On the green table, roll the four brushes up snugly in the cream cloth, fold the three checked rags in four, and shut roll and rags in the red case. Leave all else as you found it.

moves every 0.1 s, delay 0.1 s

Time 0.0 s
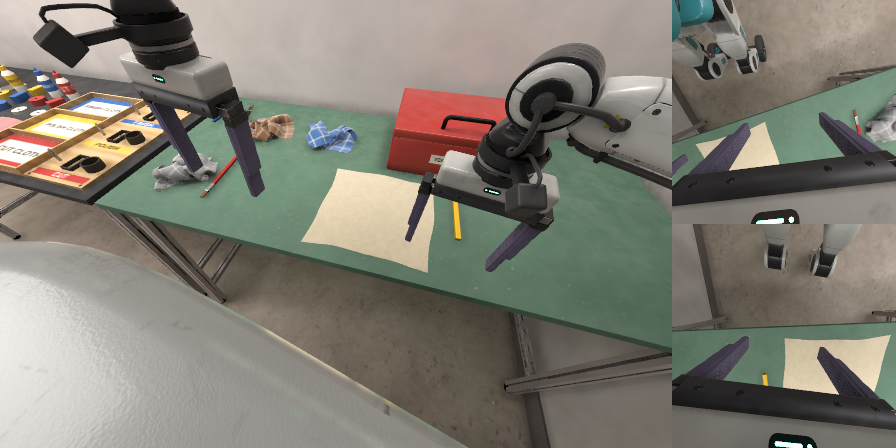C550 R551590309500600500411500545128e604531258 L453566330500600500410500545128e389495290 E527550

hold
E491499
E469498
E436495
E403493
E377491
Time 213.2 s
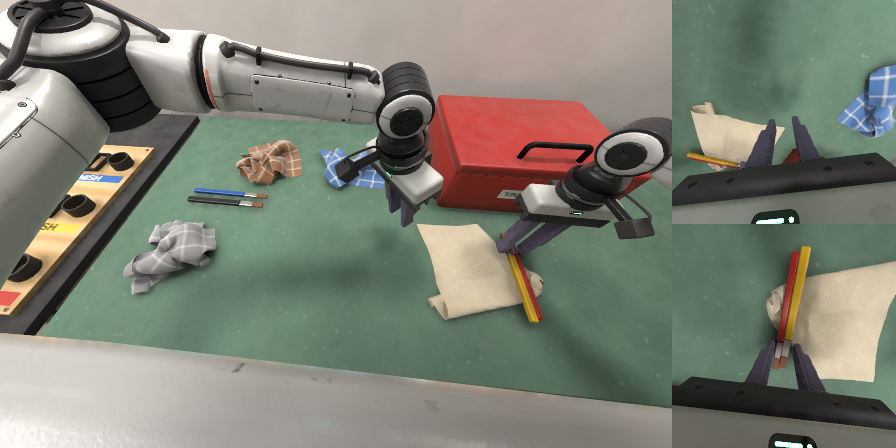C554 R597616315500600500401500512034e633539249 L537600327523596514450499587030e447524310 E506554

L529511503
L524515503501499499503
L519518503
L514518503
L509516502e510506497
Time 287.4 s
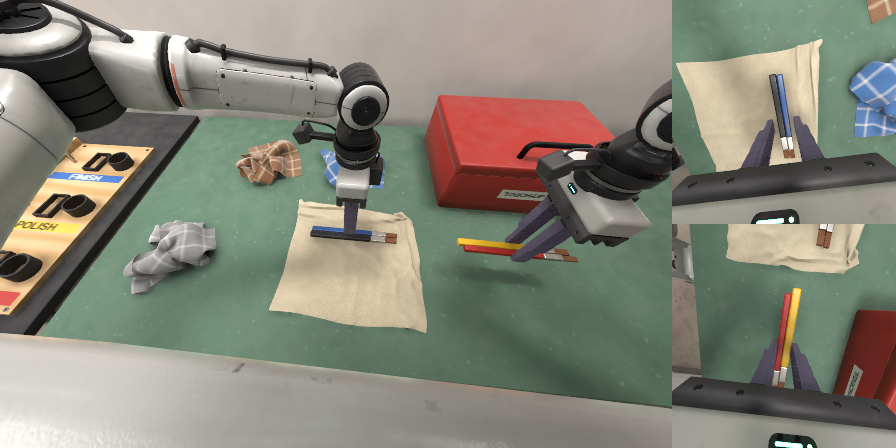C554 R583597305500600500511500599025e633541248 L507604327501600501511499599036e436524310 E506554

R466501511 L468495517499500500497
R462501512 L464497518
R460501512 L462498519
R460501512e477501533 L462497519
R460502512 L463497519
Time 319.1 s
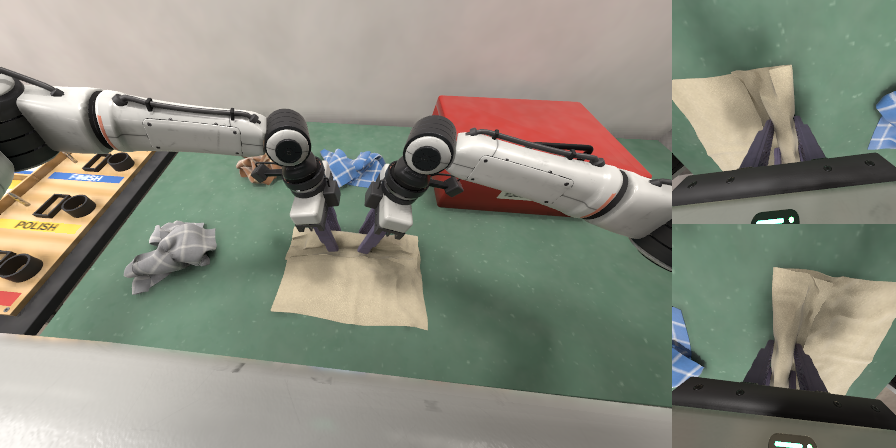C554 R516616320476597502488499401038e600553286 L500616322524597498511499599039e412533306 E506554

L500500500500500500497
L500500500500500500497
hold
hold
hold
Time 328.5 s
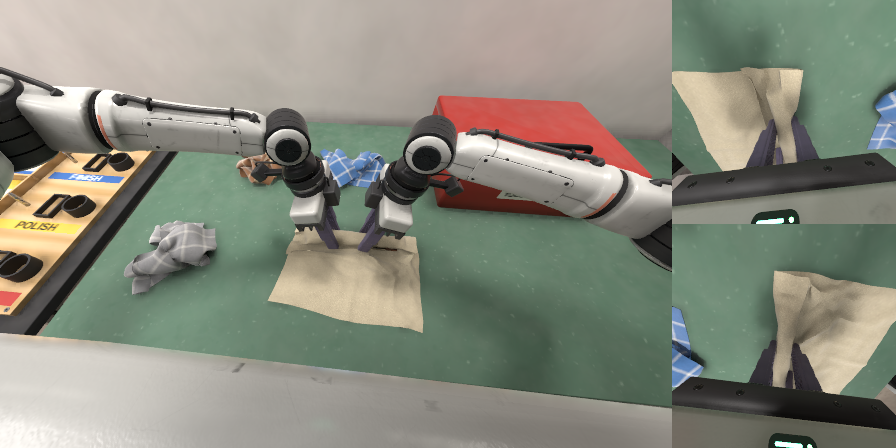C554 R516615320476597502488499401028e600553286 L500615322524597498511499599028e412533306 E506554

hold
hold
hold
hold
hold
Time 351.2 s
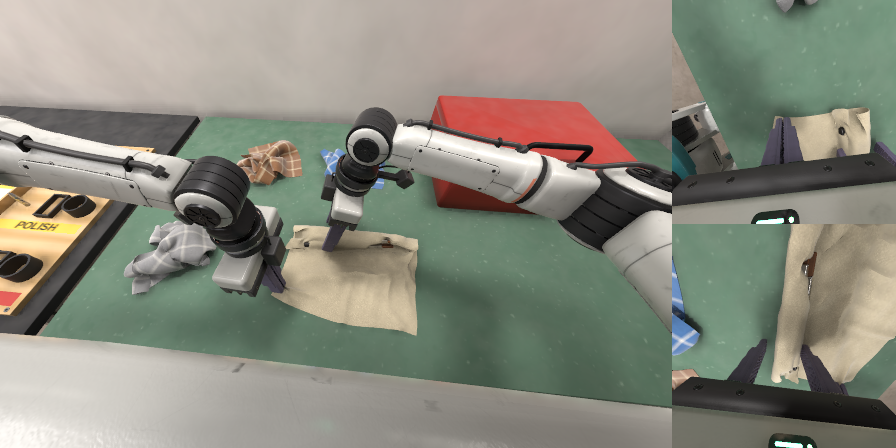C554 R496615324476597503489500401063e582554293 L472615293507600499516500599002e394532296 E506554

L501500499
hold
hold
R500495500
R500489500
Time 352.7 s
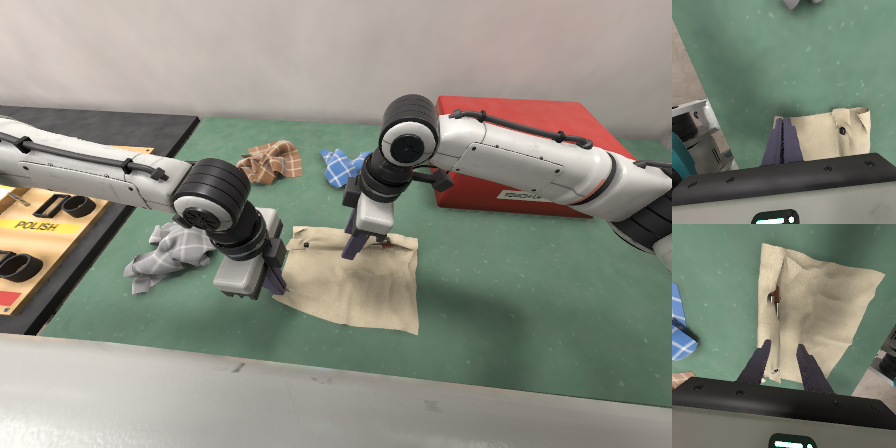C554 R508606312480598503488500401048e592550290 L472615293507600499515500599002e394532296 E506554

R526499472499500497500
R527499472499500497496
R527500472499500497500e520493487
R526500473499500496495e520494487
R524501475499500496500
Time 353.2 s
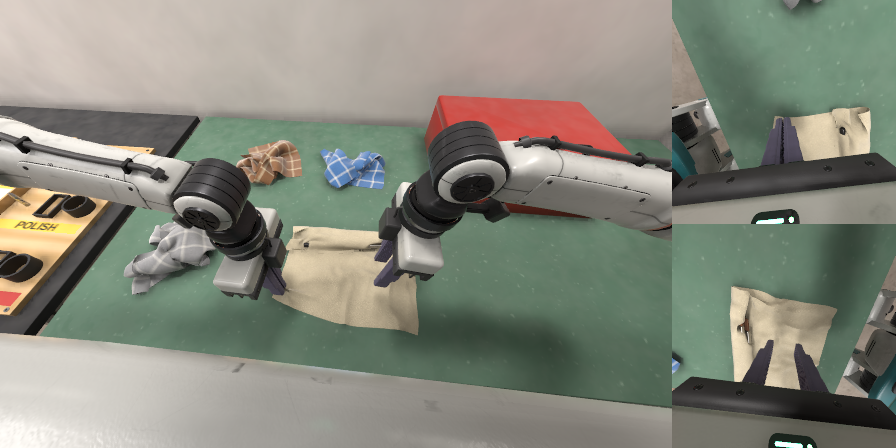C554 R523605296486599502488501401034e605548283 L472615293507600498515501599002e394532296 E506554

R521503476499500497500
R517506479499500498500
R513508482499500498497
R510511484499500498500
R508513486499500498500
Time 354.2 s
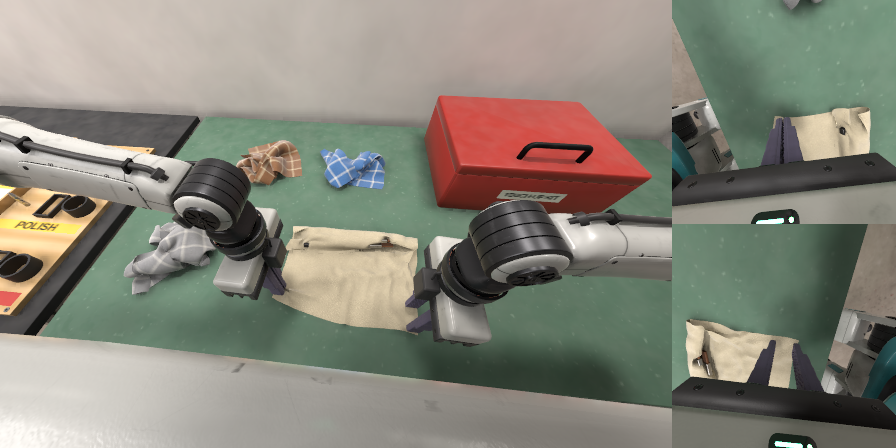C554 R536614279492600501488500401031e616552273 L472615293507600499515500599002e394532296 E506554

R500500500
hold
R500502501
R500505501
R500506500
R500505501
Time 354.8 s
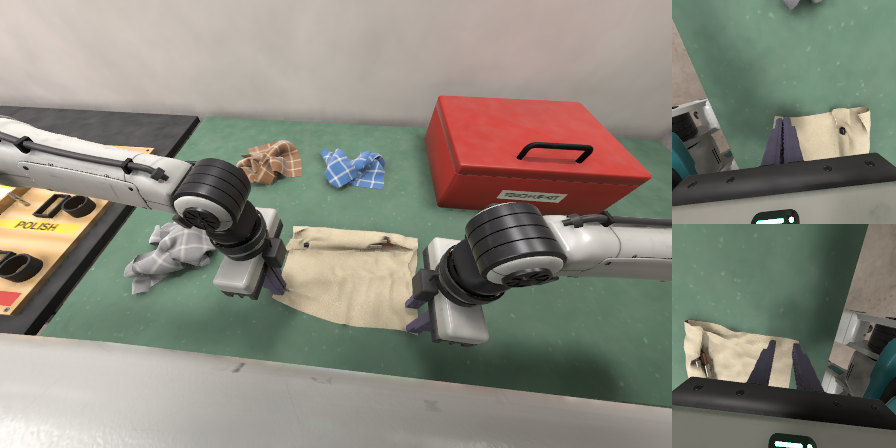C554 R536615279493600501488500401031e615552273 L472615293507600499515500599002e394532296 E506554

hold
R500501500
hold
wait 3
R500501500
hold
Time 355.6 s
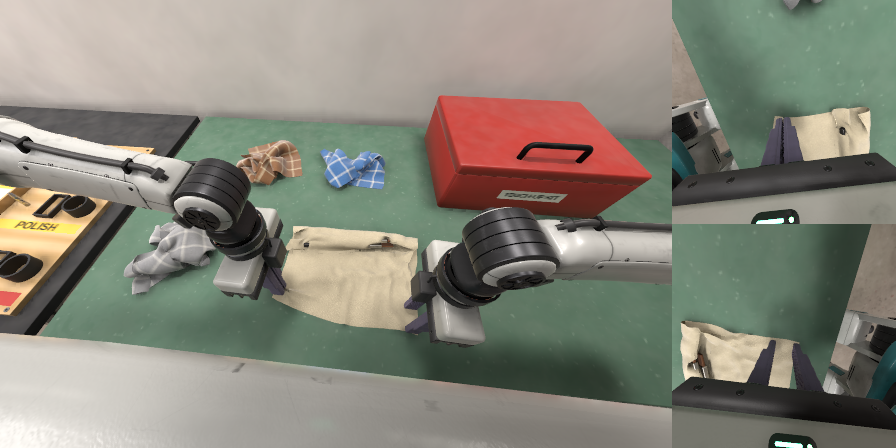C554 R536616279493600501488500401031e615553273 L472615293507600499515500599002e394532296 E506554

hold
R500501500500499500497
R500501500500499500492
hold
R500501501500500500490
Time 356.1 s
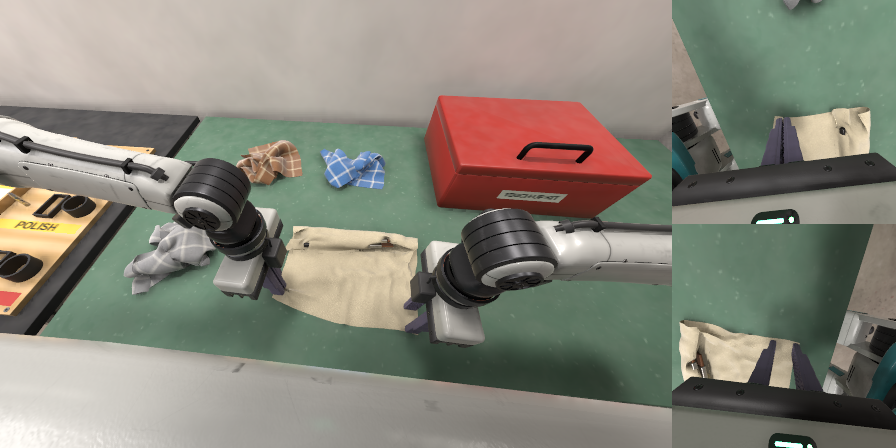C554 R536617279493600501489500401023e615553273 L472615293507600499515500599002e394532296 E506554

R500501502
R500500502500500500497
R500500501
R500501501500500500495
R500501501
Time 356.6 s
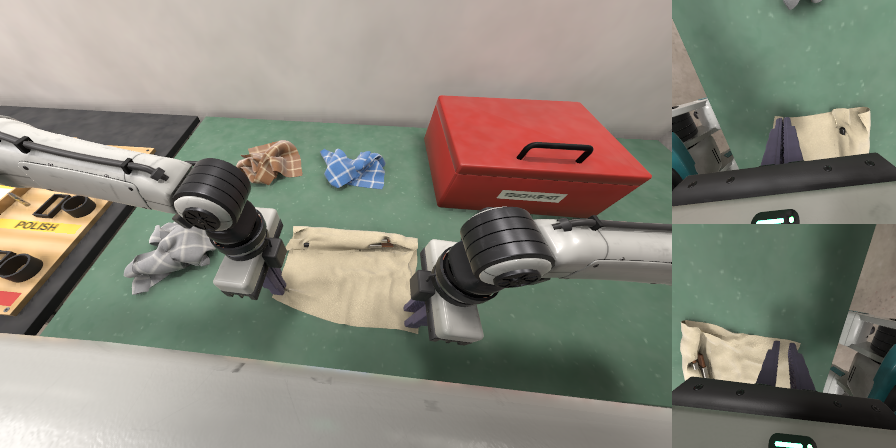C554 R536617280493600501489500401012e615553273 L472615293507600499515500599002e394532296 E506554

R500501501500500500497
R500501502
R500501502500500500497
hold
R501502501
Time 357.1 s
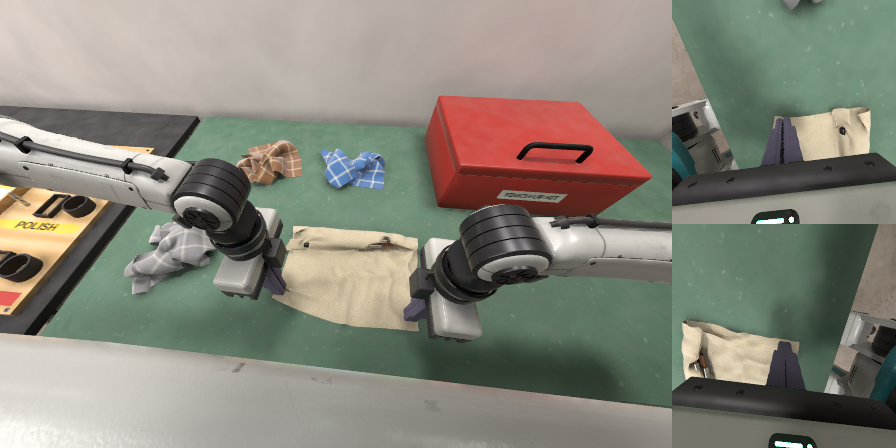C554 R536617281493600501489500401000e615553273 L472615293507600499515500599002e394532296 E506554

R501501501
R501501502
hold
R500502501
R500502500
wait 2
R500497501500501498507
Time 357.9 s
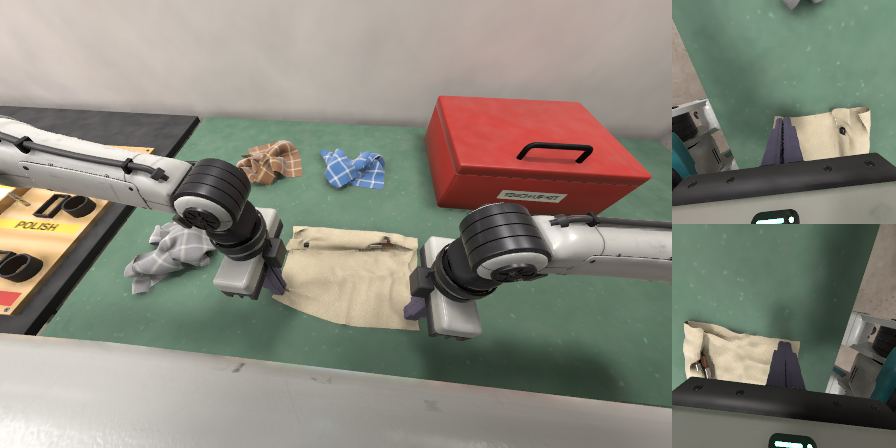C554 R536617281493600501489500401000e615553273 L472615293507600499515500599002e394532296 E506554

R500494501500501497519
R499495501500500497500
R499498501500500497534
R499500501
R500500501500500498500
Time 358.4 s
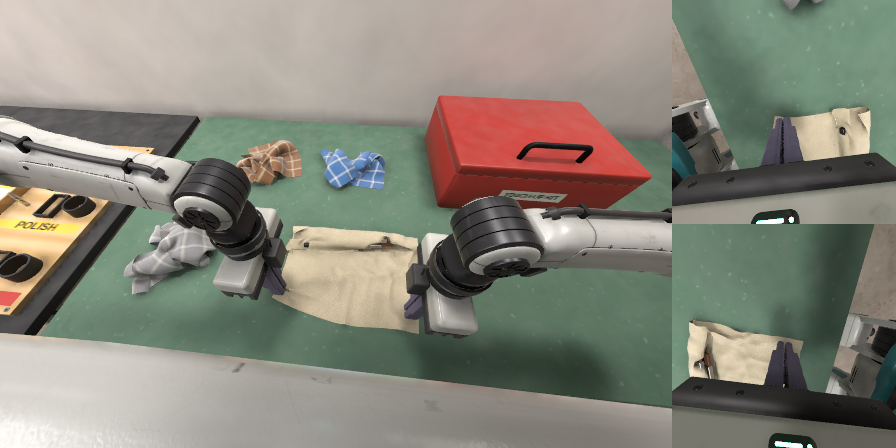C554 R536615282498600501489500401014e612552277 L472615293507600499515500599002e394532296 E506554

R500501501
R499502501
R500503500
R500503500
hold
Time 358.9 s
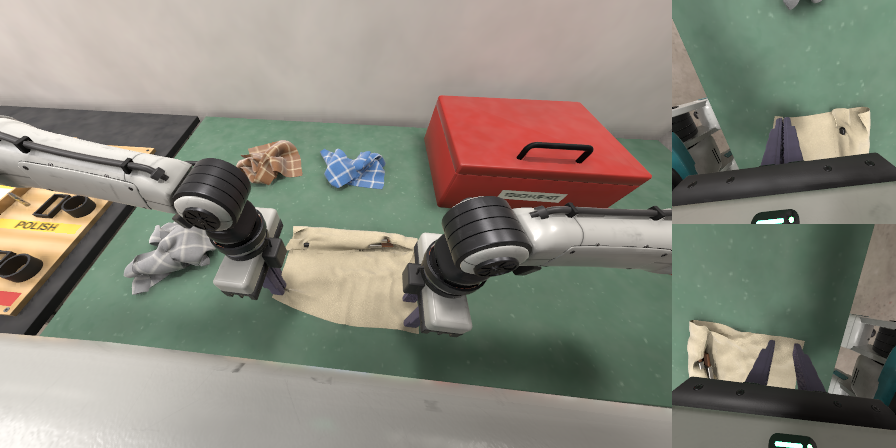C554 R536616282500600501489501401034e611553278 L472615293507600499515500599002e394532296 E506554

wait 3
R500501500
hold
R500501500
R500501500
hold
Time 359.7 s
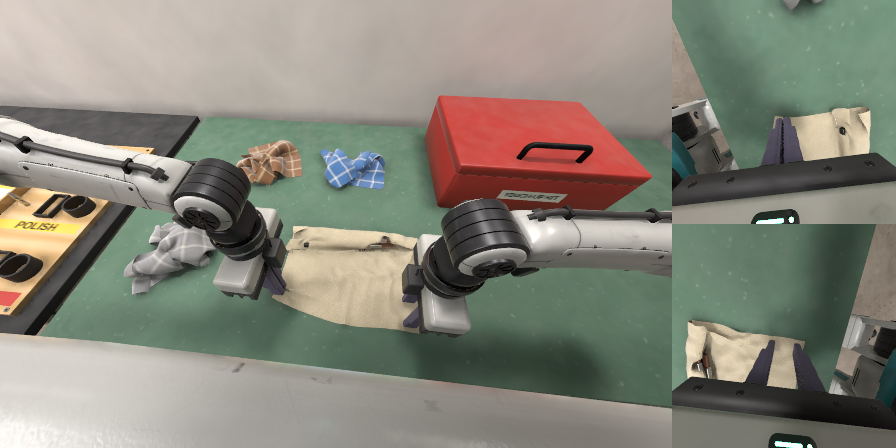C554 R535617282500600501489501401034e611553277 L472615293507600499515500599002e394532296 E506554

R500501500500500500494
R500502500
hold
hold
hold
hold
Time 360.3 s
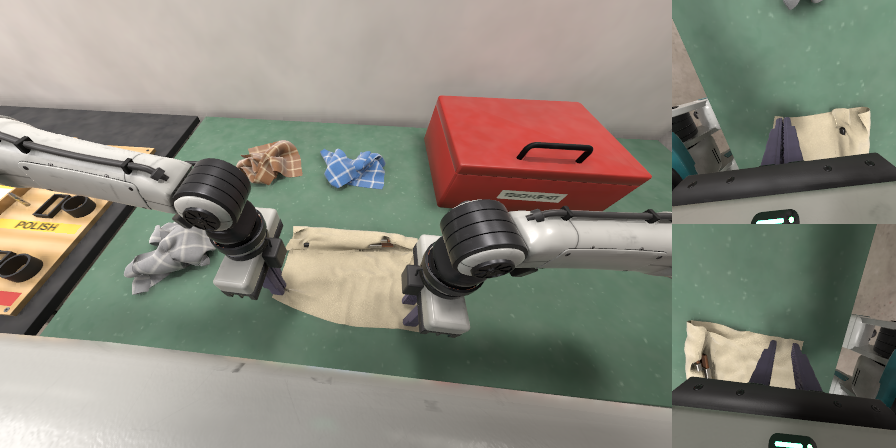C554 R535617282500600500489500401028e611553277 L472615293507600499515500599002e394532296 E506554

R500502500500500500496
hold
hold
R500501500
R500501500500500500496
R500502500
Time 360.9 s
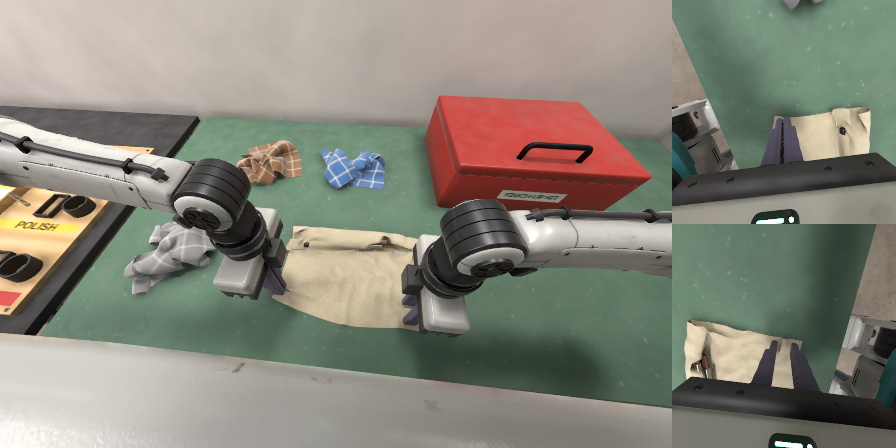C554 R535617282500600500489500401021e611553277 L472615293507600499515500599002e394532296 E506554

hold
hold
R500501500500500500495
hold
R500502500
hold
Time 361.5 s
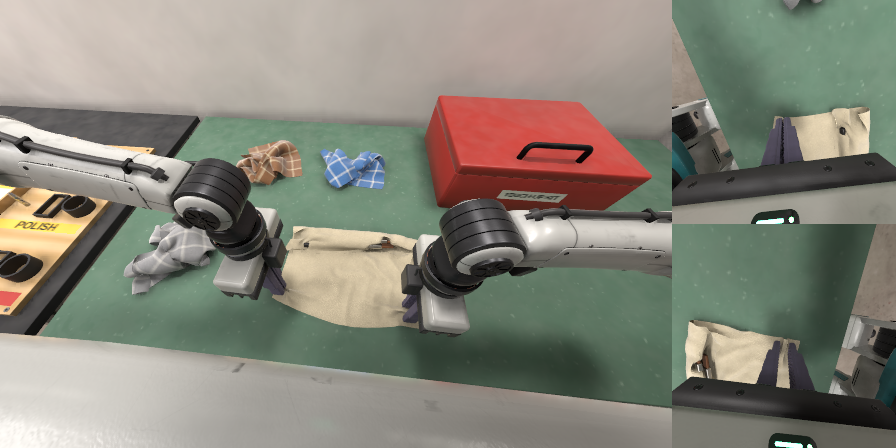C554 R535617282500600500489500401016e611553277 L472615293507600499515500599002e394532296 E506554

R501502500500500500496
hold
hold
hold
R500502500500500500497
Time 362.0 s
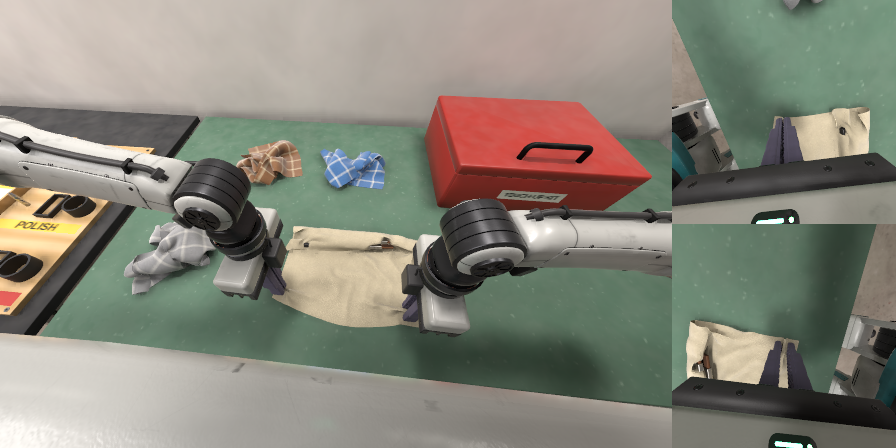C554 R536617282500600500489500401012e611553277 L472615293507600499515500599002e394532296 E506554

hold
hold
hold
R500501500500501500497
hold
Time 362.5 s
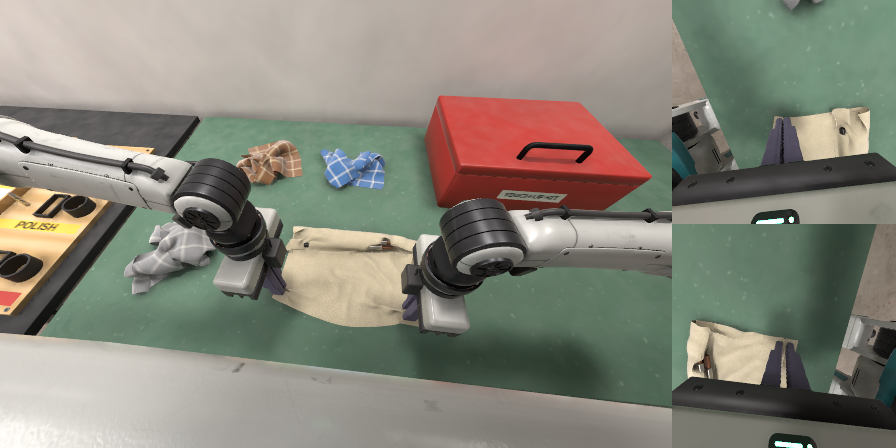C554 R535617282500600500489500401007e611553277 L472615293507600499515500599002e394532296 E506554

R500502500
hold
hold
hold
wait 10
R502488501500499503500 L499494501500498501500
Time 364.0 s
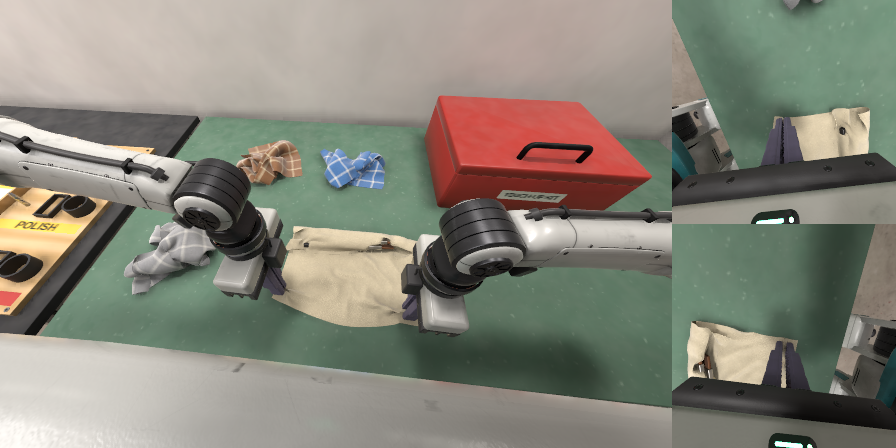C554 R535617282500600500488500401007e611553278 L472615293507600499515500599002e394532296 E506554

R503475502499499505500 L499487503499496502500
R502469505498499504500 L500481504498497501500
R501470508497500502500 L501478507497499501500
R501472512497500501500 L501478510497500501500
R502474515497500500500 L502479512497500500500
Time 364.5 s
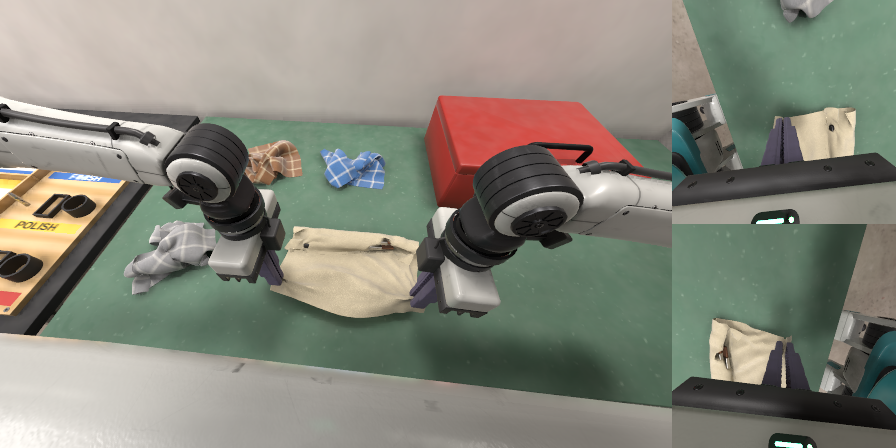C554 R536604285494600497489496401007e614547276 L472606295505600496511504599002e395528296 E506554

R502475517497500500500 L502480513497500500500
R502476519497500500500 L501482515497500500500
R503479522497500500500 L502484518497500500500
R503482524497500500500 L502485520497500501500
R503485526498500500500 L503487521498500501500e510491505
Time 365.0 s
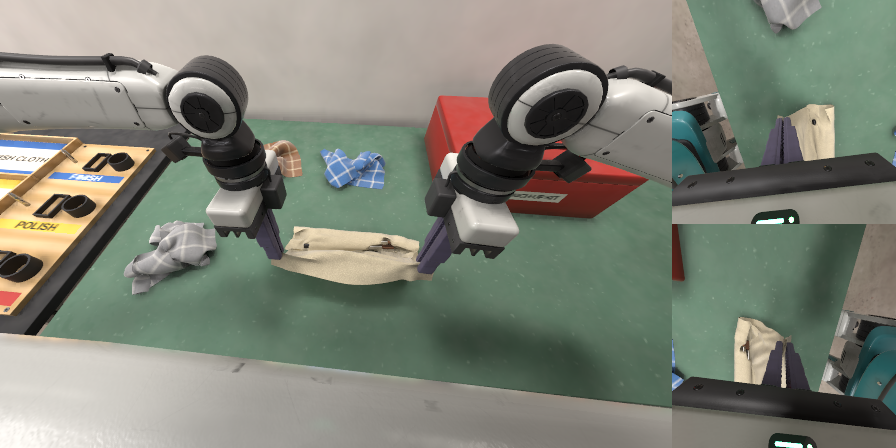C554 R538591295494599491489490401007e612541279 L473596304505599490511510599002e396524296 E506554

R503487528498500500500e493490507 L503490522498500500500
R504489529498500500500e493483507 L502492523498500500500
R504493530498500500500e493485507 L502494524498500500500
R504496530498500501500e491493508 L503497524498500501500
R503499530498500501500e489498509 L503500524498500501500
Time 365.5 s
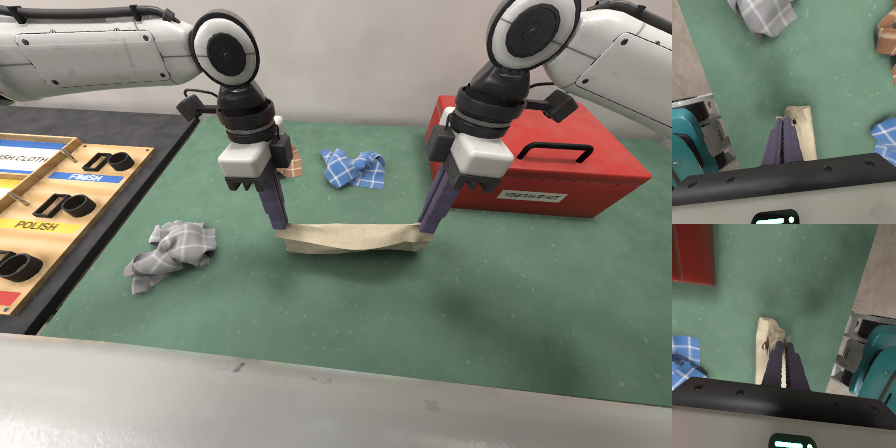C554 R540585311493599486489485402007e608534283 L475591316504599485511514598002e401522299 E506554

R503503529498500500500e487501510 L503503523497500500500
R503505528498500500500e486501510 L502504522497500500500
R503507526498500500500e487501509 L502506520498500500500
R503509524498500500500 L503507519499500501500
R503512522498500500500 L502509518498500501500
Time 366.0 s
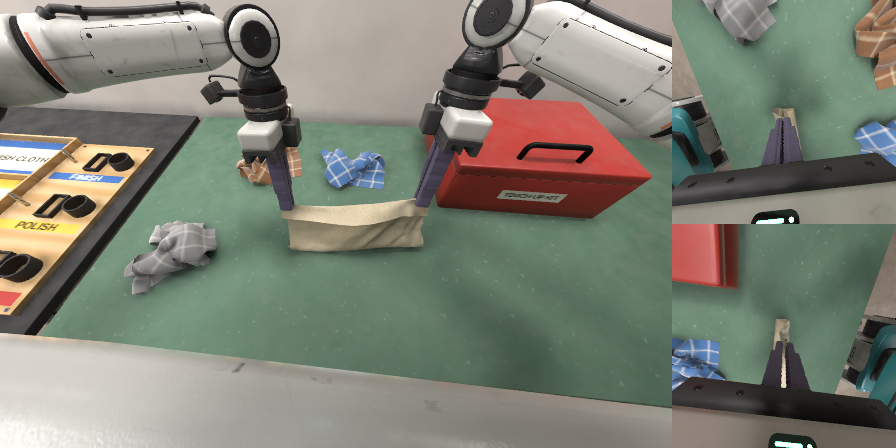C554 R541587326492598480490479403007e601534288 L476593328503598479511520597002e408524303 E506554

R503515521498500500500 L502511517498500500500
R502517519499500500500 L502513515498500500500
R502518517499500500500 L501515514498500500500
R502520515498500500500 L501516512498500500500
R501522513498500500500 L501517511498500501500
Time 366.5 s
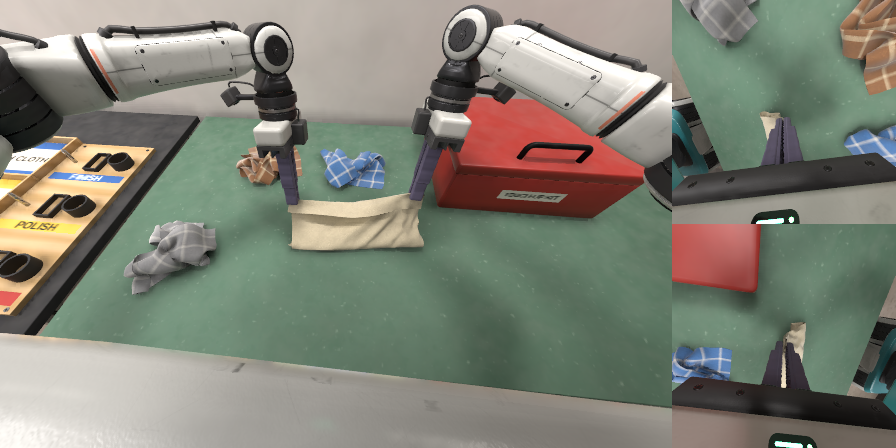C554 R542596337492597476490475404007e592537292 L477600337503597474511525596002e416528307 E506554

R501523511498500500500 L501518509498500501500
R501522509498500500500 L501518506498500500500
R500514505 L501511503
hold
L500499500
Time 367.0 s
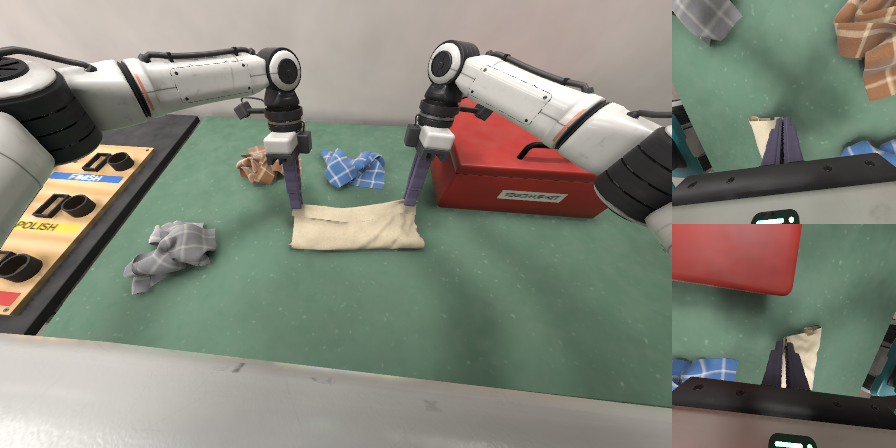C555 R543606341492596472490471405007e585542295 L478607340502596471511529595002e422534309 E506554

hold
hold
hold
L500500500
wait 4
R500503501 L500502503499500500500
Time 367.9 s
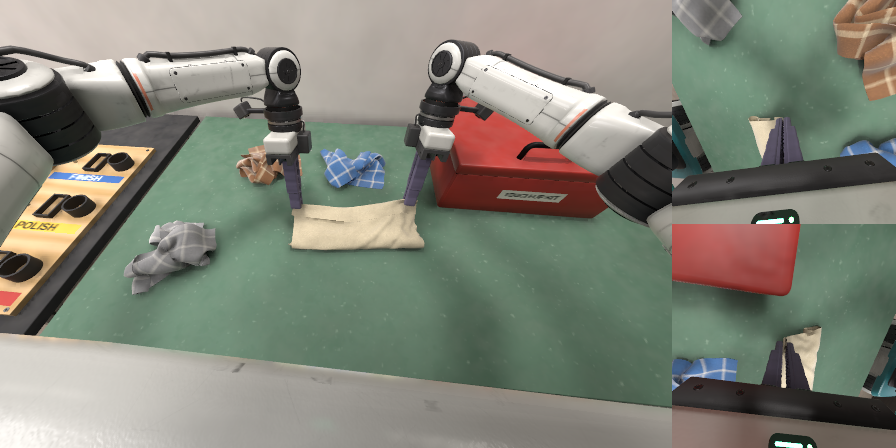C554 R543606341492596472490471405007e585542295 L477607340502596471511528595002e421534309 E506554

R500506501499501501500 L500504505
R500507501 L501505505499500500500
R500506501 L500505505499500501500
R500506501499500500500 L500504505
R500506502 L500504506499500500500
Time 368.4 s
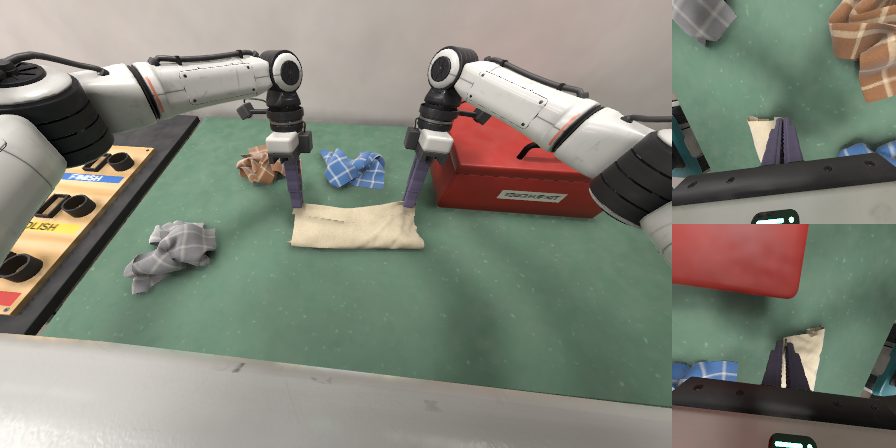C554 R543608342491595471489470405007e585543295 L477609342502595470511530595002e424535309 E506554

R500506501 L500505505
R500506500 L500506503
R501507500 L500507502
R500507500 L500507502
R500507500 L500507503
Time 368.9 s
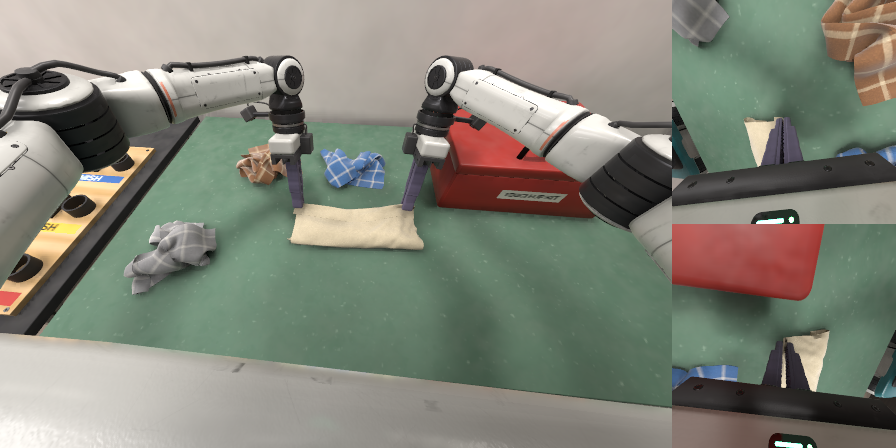C554 R543612342491595470489469405007e583545295 L477612344502595468511531594002e427537310 E506554

R500506499 L500506503e503500500
Le503498501
hold
L500500500
hold
